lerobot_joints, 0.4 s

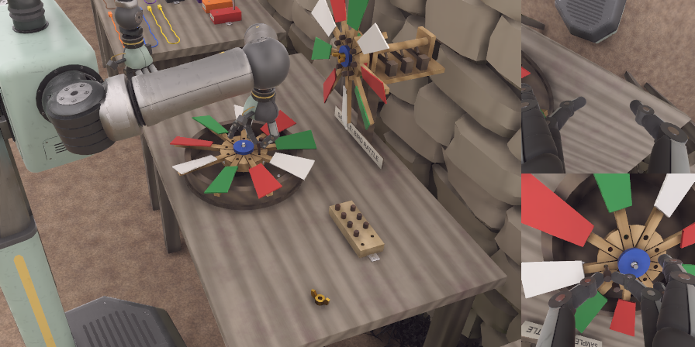R joints 100 16 -112 87 -69 14 45, 551 -53 119, -3 6 -100, -45 89 7, 9, tips 0 -15 144, 23 78 144, 0 12 146, -23 77 145. L joints 114 74 -119 135 -78 2 74, 362 322 142, 1 -6 -100, -24 97 -6, 65, tips 0 42 145, 23 -103 129, 0 -41 146, -23 -102 129. Torso joints 746. Base. Camera -103 -1148 1049, 40 66 -63, 86 -51 1
{"right_j1.pos": 100.5, "right_j2.pos": 16.0, "right_j3.pos": -111.9, "right_j4.pos": 87.3, "right_j5.pos": -68.7, "right_j6.pos": 13.6, "right_j7.pos": 45.2, "right_grip.pos": 7, "right_thumb_x.pos": 0.0, "right_thumb_y.pos": -14.8, "right_thumb_z.pos": 144.0, "right_index_x.pos": 23.0, "right_index_y.pos": 78.4, "right_index_z.pos": 144.5, "right_middle_x.pos": 0.0, "right_middle_y.pos": 11.9, "right_middle_z.pos": 145.8, "right_ring_x.pos": -23.0, "right_ring_y.pos": 77.4, "right_ring_z.pos": 144.9, "left_j1.pos": 114.2, "left_j2.pos": 74.2, "left_j3.pos": -119.3, "left_j4.pos": 135.5, "left_j5.pos": -77.9, "left_j6.pos": 1.6, "left_j7.pos": 73.7, "left_grip.pos": 52, "left_thumb_x.pos": 0.0, "left_thumb_y.pos": 42.2, "left_thumb_z.pos": 144.8, "left_index_x.pos": 23.0, "left_index_y.pos": -102.8, "left_index_z.pos": 129.0, "left_middle_x.pos": 0.0, "left_middle_y.pos": -40.7, "left_middle_z.pos": 146.5, "left_ring_x.pos": -23.0, "left_ring_y.pos": -102.3, "left_ring_z.pos": 129.2, "t1.pos": 745.6, "forward.pos": 0.0, "left.pos": 0.0, "turn_left.pos": 0.0}

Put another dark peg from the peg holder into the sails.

{"right_j1.pos": 99.9, "right_j2.pos": 16.2, "right_j3.pos": -112.1, "right_j4.pos": 87.3, "right_j5.pos": -68.1, "right_j6.pos": 13.1, "right_j7.pos": 45.0, "right_grip.pos": 0, "right_thumb_x.pos": 0.0, "right_thumb_y.pos": -7.8, "right_thumb_z.pos": 141.4, "right_index_x.pos": 23.0, "right_index_y.pos": 78.7, "right_index_z.pos": 144.5, "right_middle_x.pos": 0.0, "right_middle_y.pos": 1.4, "right_middle_z.pos": 141.7, "right_ring_x.pos": -23.0, "right_ring_y.pos": 77.9, "right_ring_z.pos": 145.0, "left_j1.pos": 114.2, "left_j2.pos": 74.2, "left_j3.pos": -119.3, "left_j4.pos": 135.5, "left_j5.pos": -77.9, "left_j6.pos": 1.6, "left_j7.pos": 73.7, "left_grip.pos": 52, "left_thumb_x.pos": 0.0, "left_thumb_y.pos": 41.7, "left_thumb_z.pos": 144.7, "left_index_x.pos": 23.0, "left_index_y.pos": -102.8, "left_index_z.pos": 129.1, "left_middle_x.pos": 0.0, "left_middle_y.pos": -41.0, "left_middle_z.pos": 146.5, "left_ring_x.pos": -23.0, "left_ring_y.pos": -102.0, "left_ring_z.pos": 129.7, "t1.pos": 745.6, "forward.pos": 0.0, "left.pos": 0.1, "turn_left.pos": 0.0}
